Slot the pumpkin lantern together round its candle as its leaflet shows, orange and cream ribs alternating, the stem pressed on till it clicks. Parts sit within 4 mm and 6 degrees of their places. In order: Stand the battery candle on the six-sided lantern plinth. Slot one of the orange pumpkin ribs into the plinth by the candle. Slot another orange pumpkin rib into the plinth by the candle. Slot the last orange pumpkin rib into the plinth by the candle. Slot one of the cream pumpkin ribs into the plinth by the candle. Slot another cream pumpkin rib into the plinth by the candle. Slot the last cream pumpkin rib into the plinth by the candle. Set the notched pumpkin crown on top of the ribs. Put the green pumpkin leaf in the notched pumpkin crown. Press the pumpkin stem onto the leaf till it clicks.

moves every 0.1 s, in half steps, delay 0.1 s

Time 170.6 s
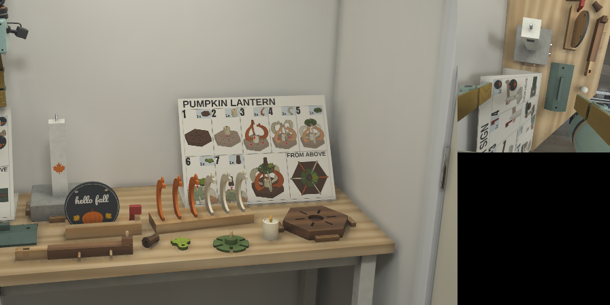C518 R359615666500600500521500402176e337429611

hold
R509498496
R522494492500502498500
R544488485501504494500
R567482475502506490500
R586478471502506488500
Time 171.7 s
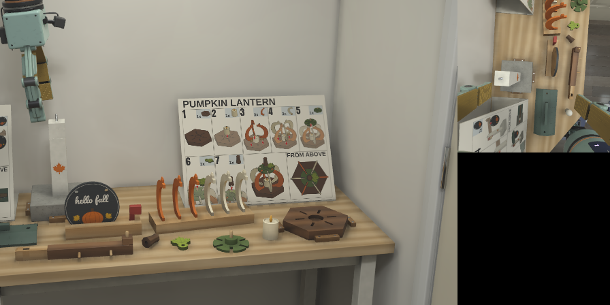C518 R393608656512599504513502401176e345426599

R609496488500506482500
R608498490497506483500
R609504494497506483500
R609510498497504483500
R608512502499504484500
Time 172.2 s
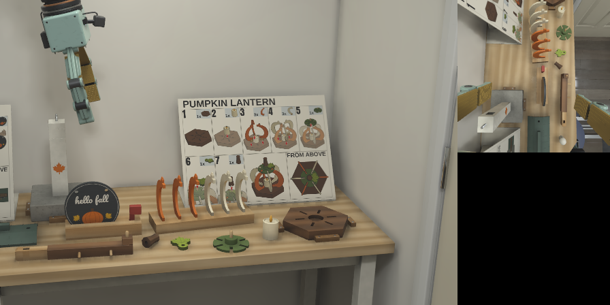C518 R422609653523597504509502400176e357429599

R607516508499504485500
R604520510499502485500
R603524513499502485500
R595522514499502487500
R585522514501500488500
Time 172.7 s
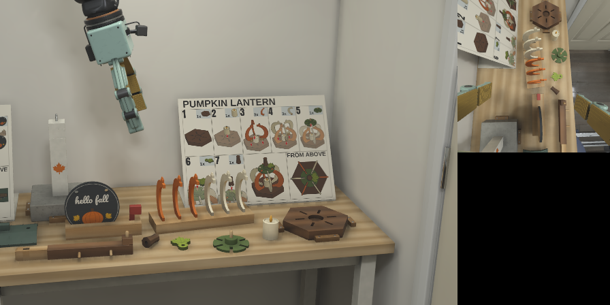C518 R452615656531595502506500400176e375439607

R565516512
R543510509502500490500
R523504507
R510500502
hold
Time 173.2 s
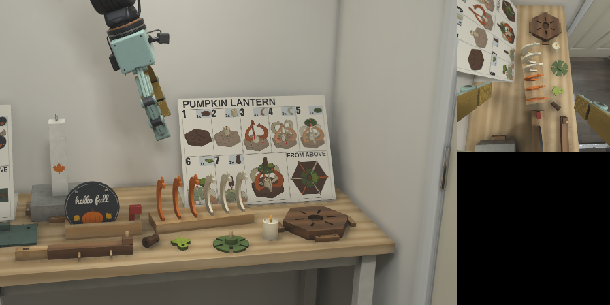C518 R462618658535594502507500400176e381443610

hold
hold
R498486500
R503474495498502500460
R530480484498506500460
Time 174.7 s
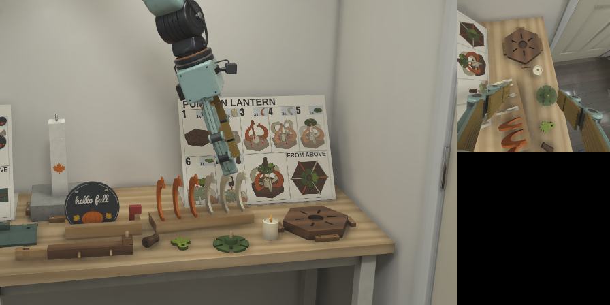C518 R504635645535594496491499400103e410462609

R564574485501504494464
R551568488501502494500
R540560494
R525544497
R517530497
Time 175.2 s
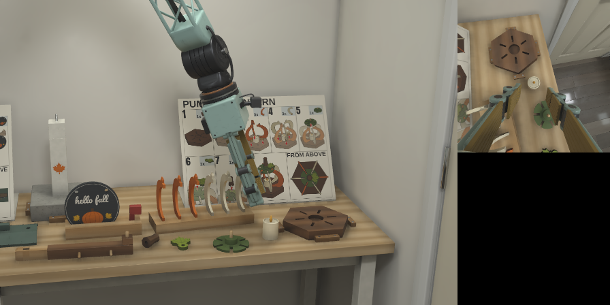C518 R518653642536593495489499401060e425478611

R506514499
R502504500
hold
hold
R506512501500502500500
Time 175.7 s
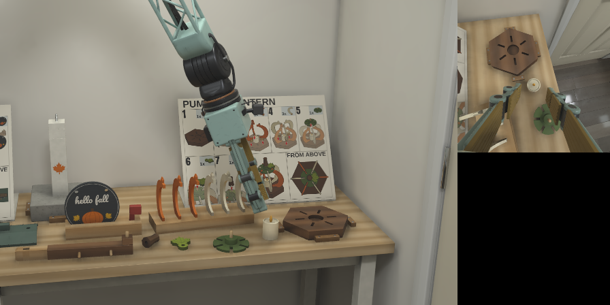C518 R519656641537593496489500401060e428481612

R510524500
R516540499
R519548498
R521548498
R516538499
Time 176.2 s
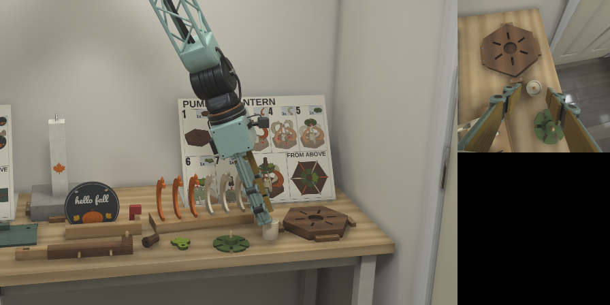C518 R524666641537593495487499401060e434490614

R511524498
R508516500
R504508501
hold
hold
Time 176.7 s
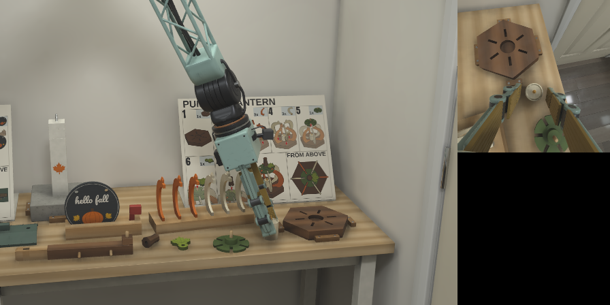C518 R525670641537593495488500401060e436494614

R500500500500500500460
R500500500500500500460
R500500500500500500460
hold
R500500500500500500460
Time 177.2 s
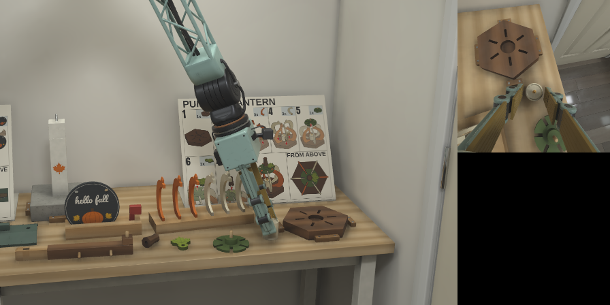C518 R525670641537593495488500401043e436494614

R500500500500500500462
hold
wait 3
R500488500
R505476503500498500500
R524466513500492502500
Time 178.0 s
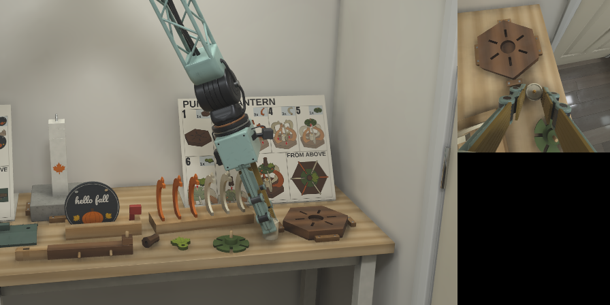C518 R525670641537593495488500401036e435493614

R548468524502488502500
R566470536502484502500
R577472541500480498500
R581478542501478496500
R580482539503478495500
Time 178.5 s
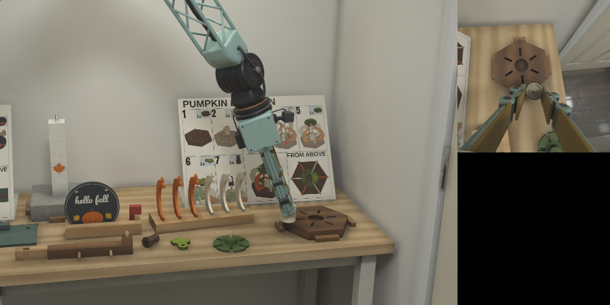C518 R539661649535594499500499400036e437495613

R570490535503480495500
R557502528503484495500
R534512515503490495500
R513518505
R502514500
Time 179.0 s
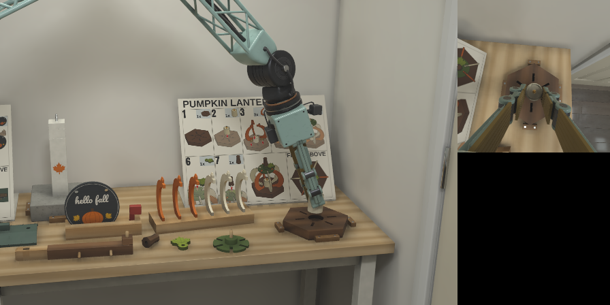C518 R555660657535593505515500401036e443505613

hold
R498504498
hold
hold
hold
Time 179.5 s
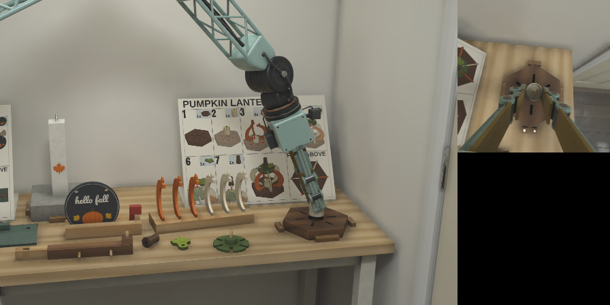C518 R555662657537593506516500401036e444506613

R500500500
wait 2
R498502502
R498504502
R498506502
R500508502
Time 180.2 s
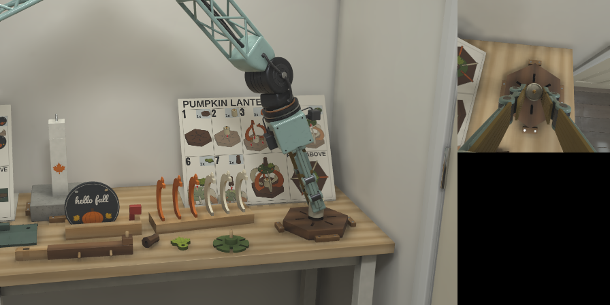C518 R555663657537593506516500401036e444506613

R500512500
R500516500
R500516500
R500514500
R500508500
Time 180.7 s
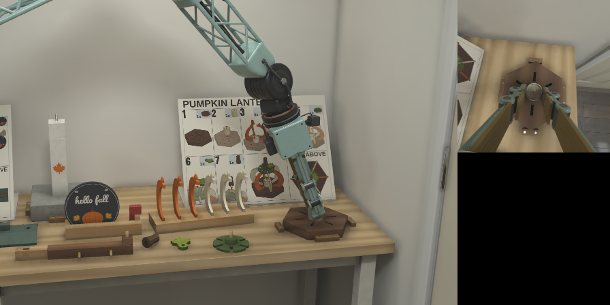C518 R555667658537593506516500401036e445509614

hold
hold
R500502500500500500517
hold
hold
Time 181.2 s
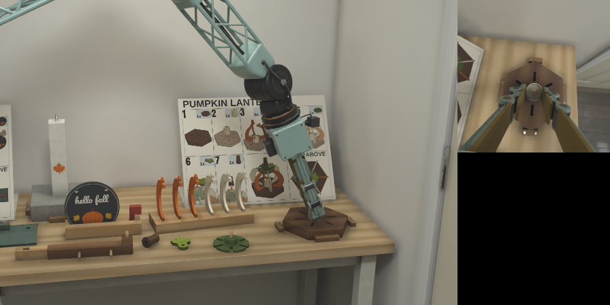C518 R555667658537593506516500401039e445509614

hold
hold
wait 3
R494484499
R486468499498500500500
R469444502494494501500
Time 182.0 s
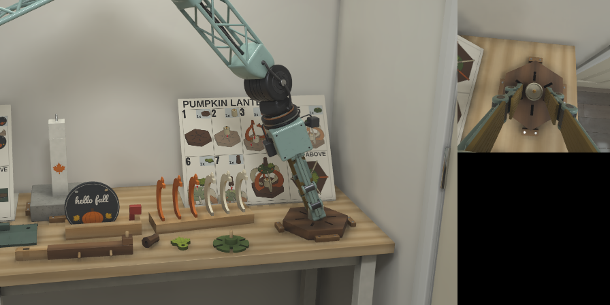C518 R554666657537593506516500401053e444508614

R452434504489484504467
R443432509485476505500
R440440512481472504500
R439454516478468506500
R439454516478468506500
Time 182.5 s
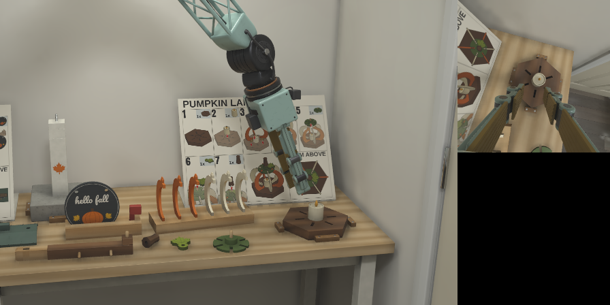C518 R542650659536593503532490406040e434492615

R442458514478468506500
R441462516478468506500
R443464517478468506500
R445466517480468508500
R446466515480468508500
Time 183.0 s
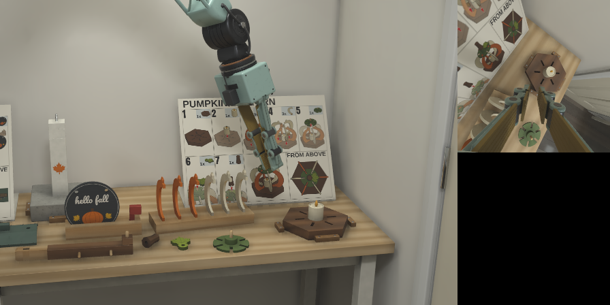C518 R526638663534594496560475424020e422480619

R446468515480468510500
R445468517480468510500
R448470516479470512500
R448470516479470512500
R448472516479470514500
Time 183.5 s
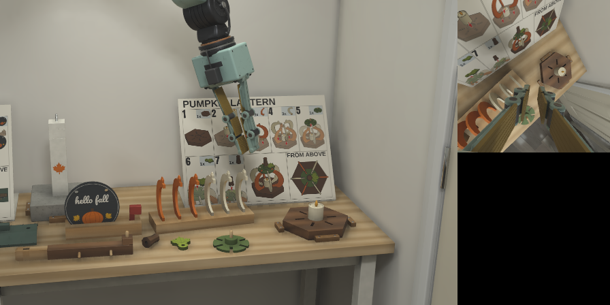C518 R509628668530595488583468453020e411472624

R448476516481470514500
R450478514480470516500
R450480512480470516500
R452484513482470519500
R451488508482470519500
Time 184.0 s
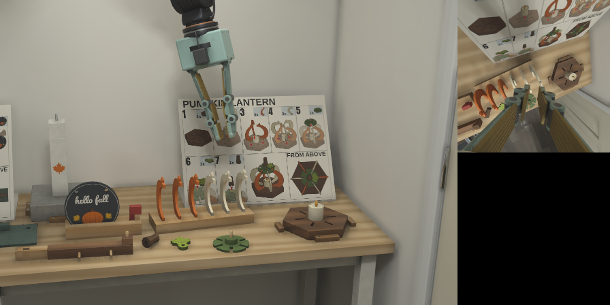C518 R497622671524595480594473482020e405470628

R452492506482472519500
R452498506482472519500
R454508503484470519500
R454528494486470519500
R460544487486472519500
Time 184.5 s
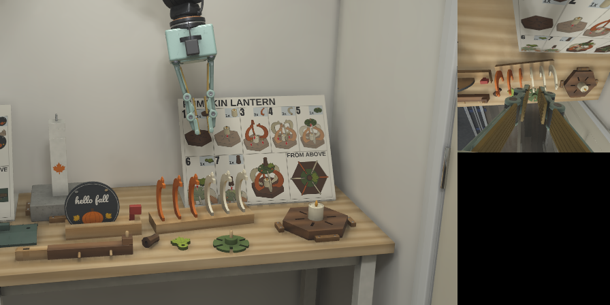C518 R484621673516594471598488514020e401470633

R474560480489480514500
R486568479494488509500
R496554481497494505500
R500534488
R501516494
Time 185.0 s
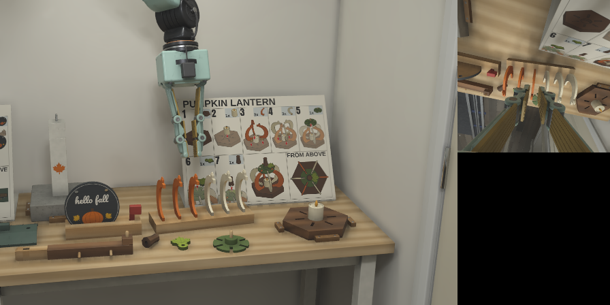C518 R478636668511593465595500531020e406478638

hold
hold
hold
R501510496
R502520492
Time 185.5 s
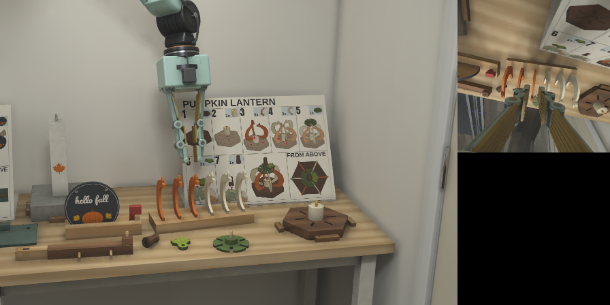C518 R478638668511593465595500531020e406478638

R503532486
R503540484
R505538487
R504530491
R502520492
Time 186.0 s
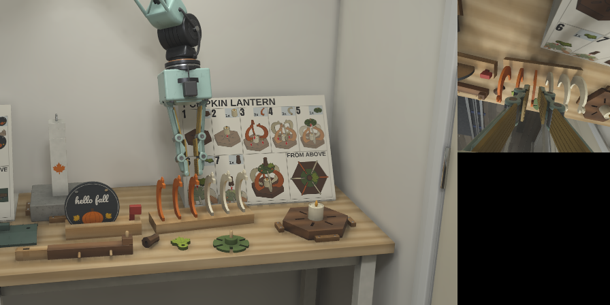C518 R479646664511593465595501531020e409482638

R501516494
hold
hold
hold
R500500500502500500479
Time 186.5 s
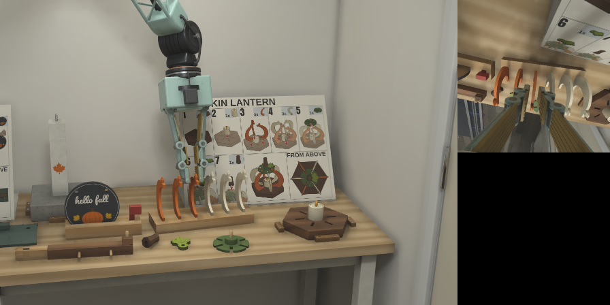C518 R479650663511593465595500531020e411484638

hold
hold
hold
hold
hold
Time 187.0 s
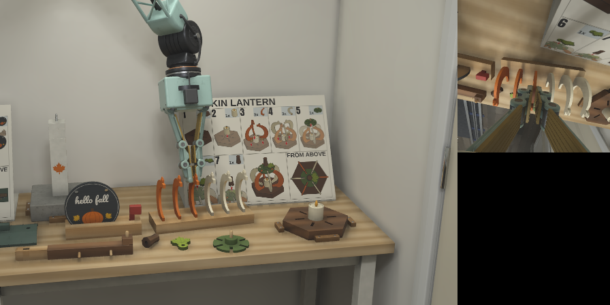C518 R479650663511593466595500531005e411483638

hold
hold
R500486500
R500468500
R500440500
R502420500
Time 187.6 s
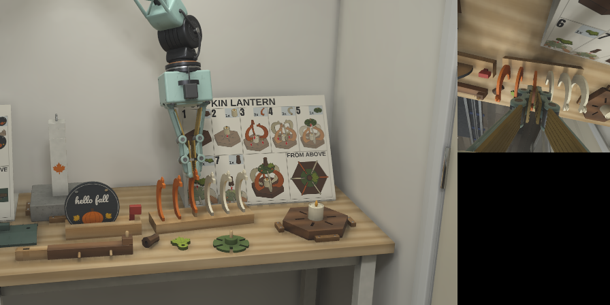C518 R479645663511594466595500531005e410481637

R504406499
R512402500498498502500
R520400502498496502500
R530404502498496500500
R550416504500492498500
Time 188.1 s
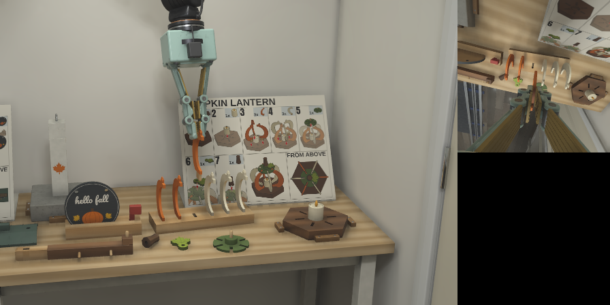C518 R482618663512594467594499533005e402468629

R572434507501486494500
R590468509504484491500
R598502508505480487500
R600532509505480487500
R596548510504480489500
